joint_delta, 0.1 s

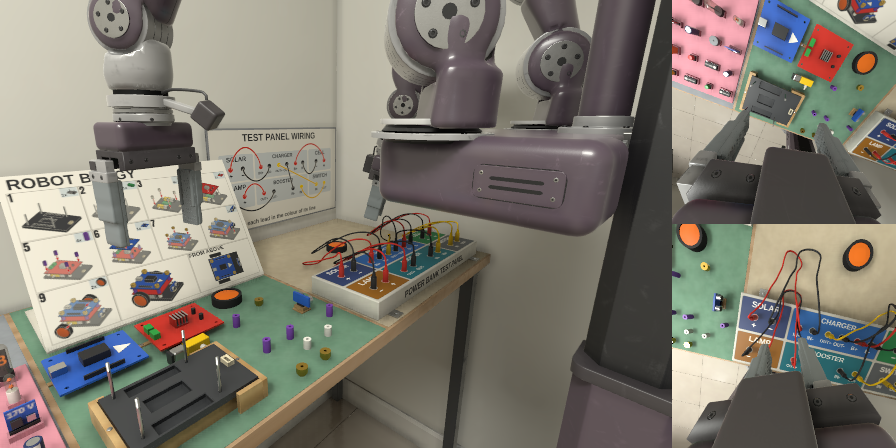R joints -28 17 41 119 0 -11 1, 326 -44 172, 21 11 -97, 46 -89 0, 40. L joints 41 2 53 94 0 30 -23, 309 402 233, 1 0 -100, 30 -95 0, 94. Torso joints 829. Base. Camera -158 550 358, 68 -68 -27, -70 -71 1

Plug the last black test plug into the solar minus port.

R558470475539460590532500 L500500500500500499501500
